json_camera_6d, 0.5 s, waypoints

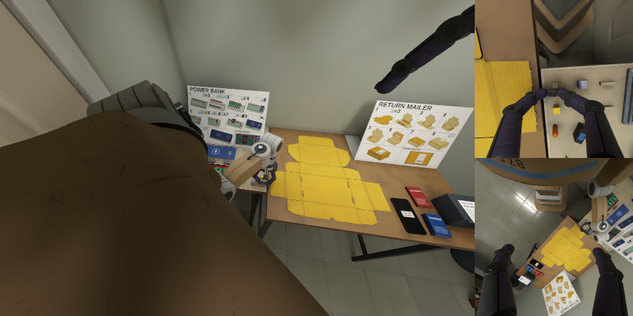R 201 -33 131, 0 61 79, -50 -69 53, 126, tips 0 -74 146, 0 74 147. L 121 114 753, -3 72 69, -99 -13 10, 14, tips 0 13 146, 0 -17 147. Base. Head 60 52. Camera 684, 0 -61 -79
{"right": {"position": [0.201, -0.033, 0.131], "rotation": [-0.866, 0.398, -0.303, -0.500, -0.688, 0.526], "gripper": 0.126, "thumb": [0.000, -0.074, 0.146], "index": [0.000, 0.074, 0.147]}, "left": {"position": [0.121, 0.114, 0.753], "rotation": [-0.166, 0.679, -0.715, -0.986, -0.134, 0.102], "gripper": 0.014, "thumb": [0.000, 0.013, 0.146], "index": [0.000, -0.017, 0.147]}, "base": [0.000, 0.000, 0.000], "head": [1.047, 0.916]}

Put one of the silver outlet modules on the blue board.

{"right": {"position": [0.202, -0.033, 0.131], "rotation": [-0.866, 0.398, -0.303, -0.500, -0.687, 0.527], "gripper": 0.126, "thumb": [0.000, -0.074, 0.146], "index": [0.000, 0.074, 0.147]}, "left": {"position": [0.122, 0.115, 0.753], "rotation": [-0.167, 0.679, -0.715, -0.986, -0.134, 0.103], "gripper": 0.000, "thumb": [0.000, 0.008, 0.145], "index": [0.000, -0.013, 0.145]}, "base": [0.000, 0.000, 0.000], "head": [1.046, 0.910]}
